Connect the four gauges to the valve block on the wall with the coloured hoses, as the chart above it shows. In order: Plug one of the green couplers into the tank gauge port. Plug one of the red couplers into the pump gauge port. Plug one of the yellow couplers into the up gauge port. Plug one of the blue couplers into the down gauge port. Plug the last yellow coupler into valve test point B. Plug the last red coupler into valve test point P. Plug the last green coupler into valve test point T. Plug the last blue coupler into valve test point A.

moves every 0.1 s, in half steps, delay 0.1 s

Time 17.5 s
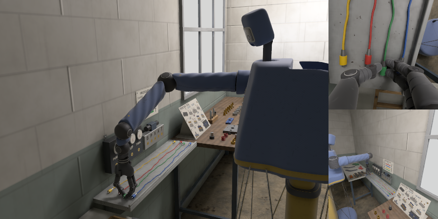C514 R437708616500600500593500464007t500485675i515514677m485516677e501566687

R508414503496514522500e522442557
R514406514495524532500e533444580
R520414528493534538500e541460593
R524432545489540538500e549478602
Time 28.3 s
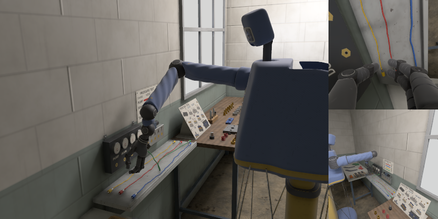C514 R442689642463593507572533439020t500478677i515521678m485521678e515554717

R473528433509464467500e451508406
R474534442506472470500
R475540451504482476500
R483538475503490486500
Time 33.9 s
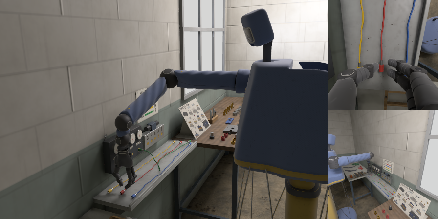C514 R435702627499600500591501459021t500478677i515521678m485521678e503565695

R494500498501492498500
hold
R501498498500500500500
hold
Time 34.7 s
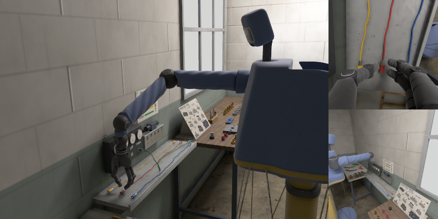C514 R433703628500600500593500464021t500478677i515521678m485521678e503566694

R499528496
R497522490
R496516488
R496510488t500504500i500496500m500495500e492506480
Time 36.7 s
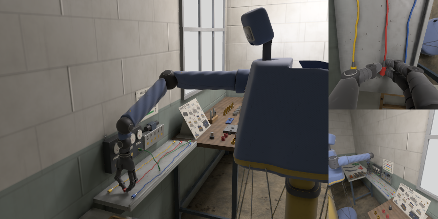C514 R439704625495600500588505453007t500485675i515514677m485515678e504566698

R525466502499552515500
R517468506499554515500e516498538
R513466511497554514500e511496534
R510464514495554513500e516498533
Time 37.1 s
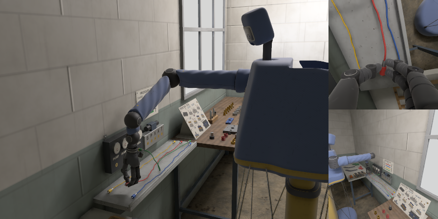C514 R443697627485599503562512422007t500485675i515514677m485515678e508565706

R504466518496554511500
R501468522494556511500
R498468523492556510500
R496470522493556508500
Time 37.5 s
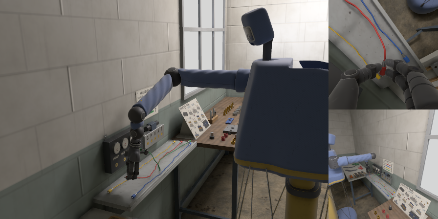C514 R443690632478597506524511404007t500485675i515513677m485515678e511565713

R496470524493556508500e506500513
R492470523493554508500e508494513
R488472521493552508500e504482506
R484478522494546506500e499470496
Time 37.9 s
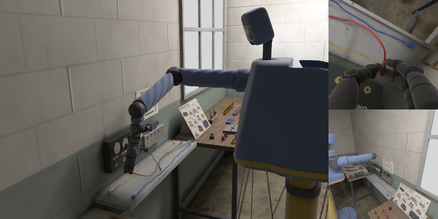C514 R441685637476597509488506401007t500485675i515513677m485515678e513564715

R475480523495538502500e499474496
R470488519496524501500
R470494513498510499500
R483498507
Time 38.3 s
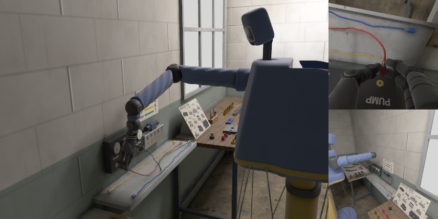C514 R435682642477597511465502406007t500485675i515513677m485515678e512560714

R496498501
hold
hold
R488496504501502503500
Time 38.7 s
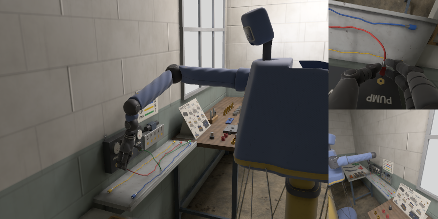C514 R434682643477597511465502406007t500485675i515513677m485515678e512560714

R475496510
R478496509
R486496504
R491496501
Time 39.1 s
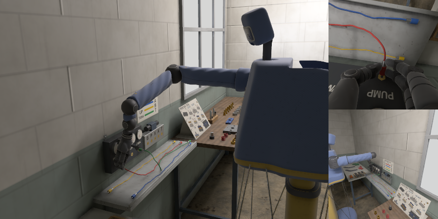C514 R429682645476596512464502407007t500485675i515514677m485515678e512560714

R492496504
R490494505
R487494506
R483492507
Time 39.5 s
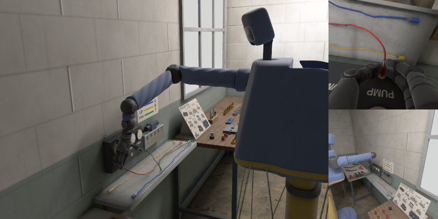C514 R429682645477597511464503407007t500485675i515514677m485515678e512561713

R480492508
R483492507
hold
hold
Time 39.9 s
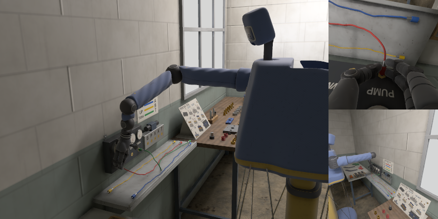C514 R428682646477597511464503407007t500485675i515514677m485515678e512561713

hold
R490492503
R496492501i500476488
R498492499t500523488i500483492m500481491
R501492498t500507497i500496498m500495497
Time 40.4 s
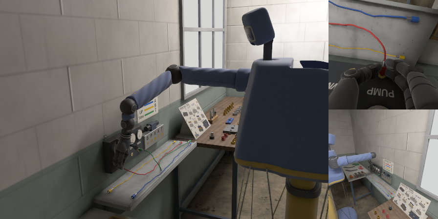C514 R428682645477597511464502407007t500485676i515514677m485515678e512561713

Rt500495501i500506501m500505500
R501494498503500503500t500493501i500507501m500506500
R503500497508498513500t500493501i500507501m500506501e499494497
R509506493513496524500i500504500m500503500
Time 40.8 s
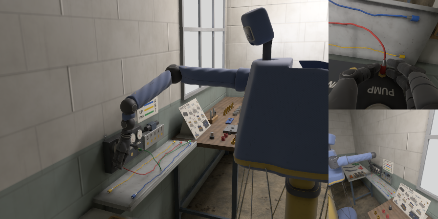C514 R428681646473595514464503407019t500478676i515520678m485520678e512559713

R509502493510496519500t500499500i500501500
Rm500499500
Ri500499500
hold
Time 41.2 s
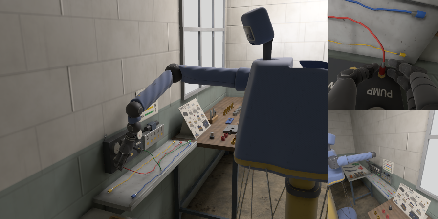C514 R429682645465592517465505406022t500477677i515521678m485521678e512559713

hold
R503498499499496502500t500505500i500495500m500495500
R503498499501494503500
R502498501501494503500t500505500i500495500m500495500
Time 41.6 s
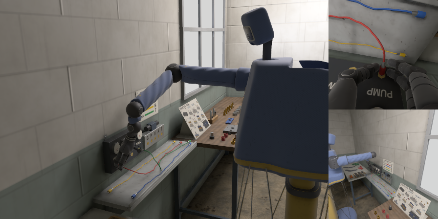C514 R429682645464592517468504405015t500481677i515518678m485517678e513559714

Rt500501500i500495500m500495500
Ri500495500m500499500
Rt500507498i500495498m500494498
Rt500521491i500487494m500485494
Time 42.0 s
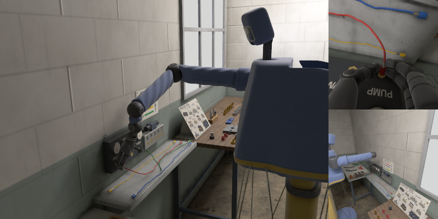C514 R429682645463591516469504405011t500481677i515514679m485516679e513559715

R501498498501502498500t500532483i500478489m500476489
R501496498498502493500t500535481i500474487m500473487
R499494496494504487500
R499492497493504485500t500533481
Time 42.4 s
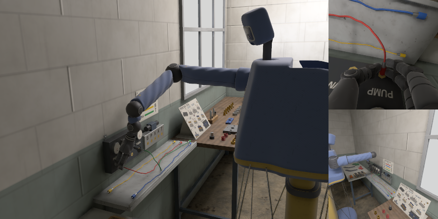C514 R429682646466593516468504405008t500484676i515514678m485515678e513559715

R497494497492504487500
R494494498494504492500
R491496501
R489498502
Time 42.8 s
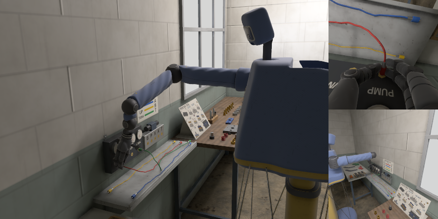C514 R429681645475596512465502406008t500484676i515514678m485515678e512560714

R485498505
R481498506
R478498507
R480498508
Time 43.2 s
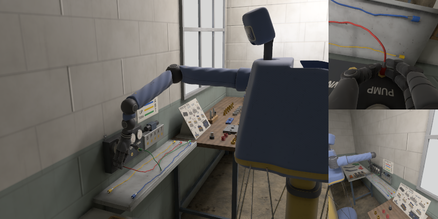C514 R428681646475596512466503406008t500484676i515514678m485515678e512560714

hold
hold
R493498502
R498498499e499496497
R501498496
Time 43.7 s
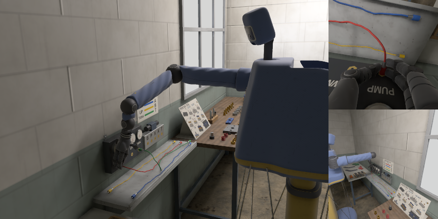C514 R428681646475596512466502406008t500484676i515514678m485515678e512560714

R506498496
R506498496
hold
hold
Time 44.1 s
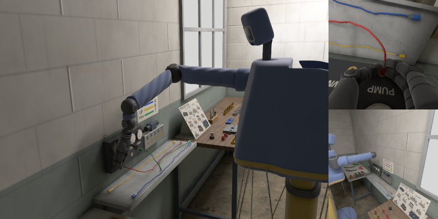C514 R428681646474596512465502406008t500484676i515514678m485515678e512559714

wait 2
R504498495t500530484i500477489m500476489
Rt500516492i500488494m500487494
R503498497t500500499i500502499m500501499
R504494495t500494501i500507500m500506500
R509480493t500494501i500507501
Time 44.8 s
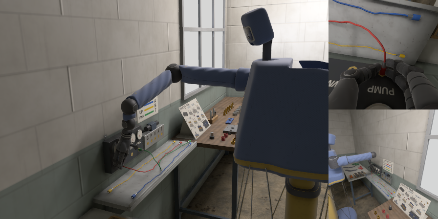C514 R428681646474596512465502406011t500482676i515516677m485517678e512559714

R515464486t500494501m500505501
R518456473501500504500t500498500i500502500m500502500
R514462456500502513500
R496500433497506527500t500501500
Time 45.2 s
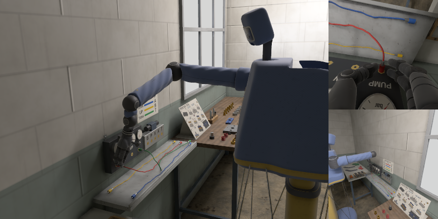C514 R431674642472595512465501406022t500477677i515521678m485521678e513555714

R478542418495508538500e480546472
R466568416494510540500e477570462
R460574422494510536500e474578455
R451576440493510527500m500499500e479580458
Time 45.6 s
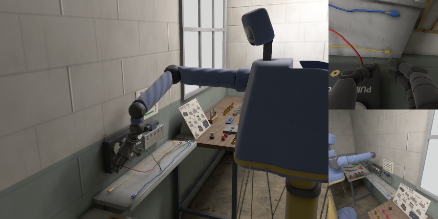C514 R425683626450586511460489409021t500477677i515521678m485521678e508567706

R444572459493508521500e485572465
R443560488495506513500e492560480
R447544511497504508500e497538490
R458526517
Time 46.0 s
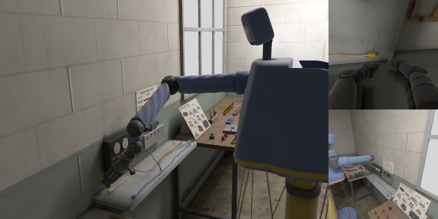C514 R413697620441580511457480412021t500478677i515521678m485521678e505578699

R472518513
R485508507
R496502501
R501498498
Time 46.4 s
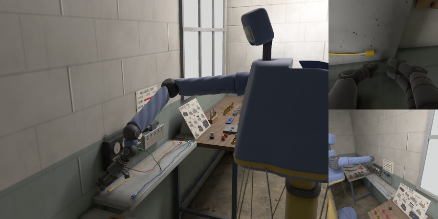C514 R407701622440579511457479412021t500478677i515521678m485520678e505580699

hold
hold
hold
R500512511500502500500
R498526523500504500500
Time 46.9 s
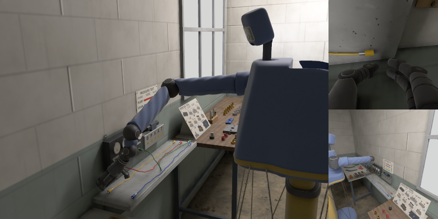C514 R407702623440579511456479412021t500478677i515521678m485520678e506581700

R499532521
R500528511500502500500
R503518503
R508508496e499508496
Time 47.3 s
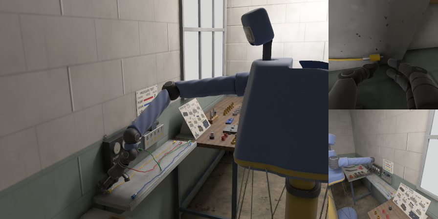C514 R407708627440579512455479413021t500478677i515521678m485520678e506585701

R513502492e499500497
R521500488
R529498485
R535498480
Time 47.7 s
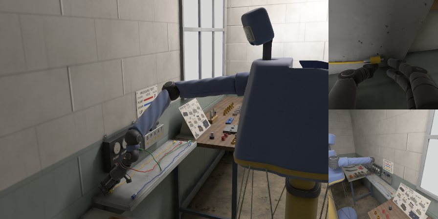C514 R410708625440579512455479413021t500478677i515521678m485520678e506585700

R535498480
R537500479e499506496
R537500479e498500495
R535498479
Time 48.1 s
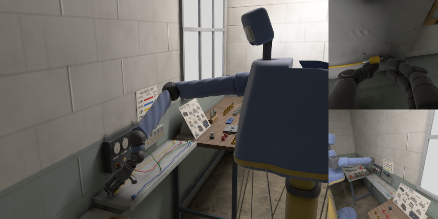C514 R419708621440579512455479413021t500478677i515521678m485520678e506585701

R532498482
R526498486
R513488492
R506480494503498499500
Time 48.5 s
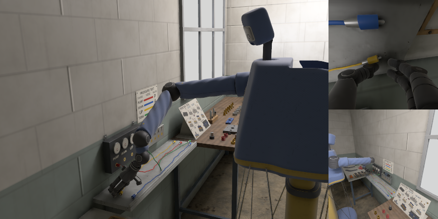C514 R424708619440579512455479413021t500478677i515521678m485520678e507586701

R501480496506490494500
R499484497512480489500
R498484499519470483500e491458484
R501486498522464480500e488450481
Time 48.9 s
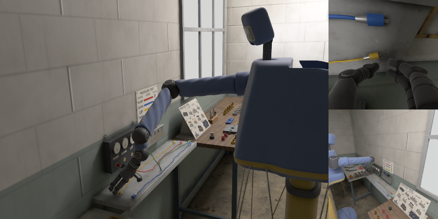C514 R424705619444582511466490406021t500478677i515521678m485520678e505580699

R501486498524456475500
R501486498525450473500
R501484503525446473500
R505490504523444472500e495454479
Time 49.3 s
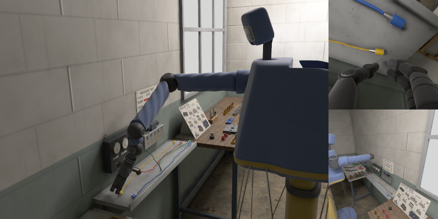C514 R425702619457590509502511401021t500478677i515521678m485520678e503569695

R505492504518444473500e493460478
R504494506516442474500e492466476
R506498506516440474500
R504498506513440475500
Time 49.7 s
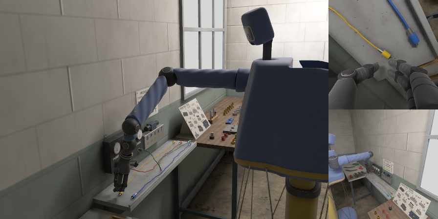C514 R426702621472596505547518414021t500478677i515521678m485520678e502560690

R505500504511440476500
R504502506509440475500
R504502506506442477500e491486465
R505502504503446480500e492502474
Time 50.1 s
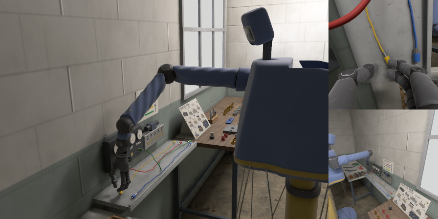C514 R427703622488599502582511444021t500478677i515521678m485520678e501555684

R505502504500452483500e495522490
R505504504499460485500e496536499
R504504506500470489500e497534501
R507506505500480494500
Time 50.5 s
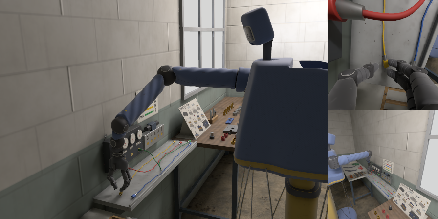C514 R428704623498600500595502470021t500478677i515521678m485520678e500558684

R506502502501490496500
hold
R503498499500500500500
hold
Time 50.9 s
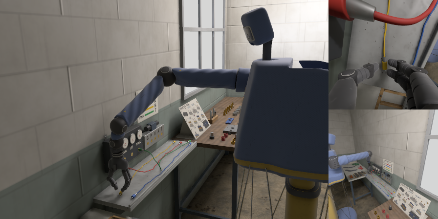C514 R429705624500600500597500476021t500478677i515521678m485520678e500560684

R503500499
R506506500
R512512502
R512516502
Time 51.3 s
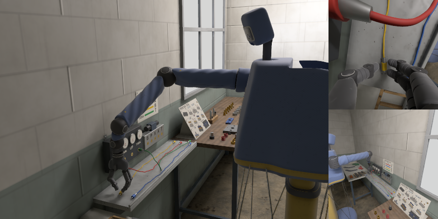C514 R430706624500600500597500476021t500478677i515521678m485520678e500561685

R506518500
R503516499
R501512496t500505500i500496500m500496500
R499506496
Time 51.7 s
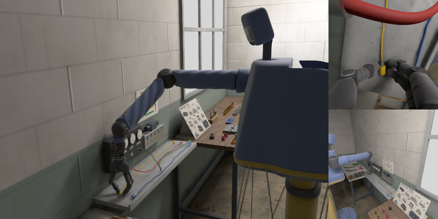C514 R430710625500600500597500476019t500479677i515521678m485520678e500563685

R501502496t500505500i500496500m500495500
Rt500502500i500496500m500499500
Rt500500499i500496500m500501500
Ri500496500m500501500
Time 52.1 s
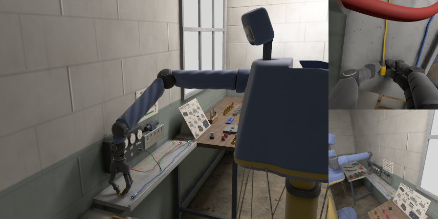C514 R430710624499600500597501476013t500481677i515515678m485517678e500564685

Ri500495500
hold
Rt500499500i500496500
Rt500506498i500497498m500496498
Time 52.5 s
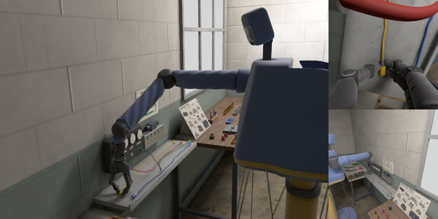C514 R431710624500600500597500476012t500480676i515512678m485517678e500564684

R501502498t500519492i500488494m500486494
Rt500530485i500479489m500477490
Rt500531483i500476488m500475489
hold
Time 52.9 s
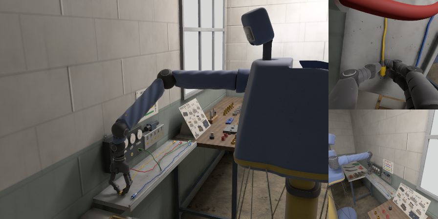C514 R430710624500600500597500476007t500484675i515511677m485515677e500564684

hold
R508482494
R513460492499502502500
R520438490500508513500
